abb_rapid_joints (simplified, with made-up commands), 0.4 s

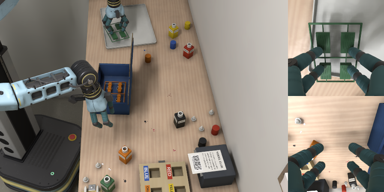R joints 56 38 -75 89 56 -73 -55, 527 -154 961, 20 6 -98, -28 96 0, 41, tips 18 -28 131, 19 29 132, -19 28 131, -19 -28 131. L joints -6 70 -26 103 60 -65 -116, 342 405 881, 0 0 -100, 76 65 0, 42, tips 19 28 131, 19 -30 131, -19 -30 131, -19 28 131. Torso joints 863. Base. Camera 869 -771 1903, -20 61 -77, 95 31 0
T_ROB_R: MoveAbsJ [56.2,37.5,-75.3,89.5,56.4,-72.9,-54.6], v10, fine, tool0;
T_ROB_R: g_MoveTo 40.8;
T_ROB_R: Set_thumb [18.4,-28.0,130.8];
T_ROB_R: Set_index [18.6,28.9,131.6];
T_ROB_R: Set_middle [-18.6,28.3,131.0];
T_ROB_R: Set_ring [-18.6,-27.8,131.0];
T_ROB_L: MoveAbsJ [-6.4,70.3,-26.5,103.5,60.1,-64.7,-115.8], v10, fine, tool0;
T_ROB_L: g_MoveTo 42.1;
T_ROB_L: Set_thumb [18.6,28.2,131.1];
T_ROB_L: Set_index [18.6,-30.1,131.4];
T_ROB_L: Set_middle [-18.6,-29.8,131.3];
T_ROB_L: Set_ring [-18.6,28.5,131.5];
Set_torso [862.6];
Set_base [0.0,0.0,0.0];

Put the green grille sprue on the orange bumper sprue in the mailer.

T_ROB_R: g_MoveTo 41.1;
T_ROB_R: Set_thumb [18.4,-28.2,130.8];
T_ROB_R: Set_index [18.6,28.6,131.5];
T_ROB_R: Set_middle [-18.6,27.9,131.0];
T_ROB_R: Set_ring [-18.6,-27.5,131.0];
T_ROB_L: MoveAbsJ [-6.4,70.8,-26.2,103.6,60.9,-64.9,-116.1], v10, fine, tool0;
T_ROB_L: g_MoveTo 27.4;
T_ROB_L: Set_thumb [18.6,15.4,128.1];
T_ROB_L: Set_index [18.6,-11.2,126.4];
T_ROB_L: Set_middle [-18.6,-10.8,126.3];
T_ROB_L: Set_ring [-18.6,9.6,125.8];
Set_base [-0.1,-0.2,0.0];
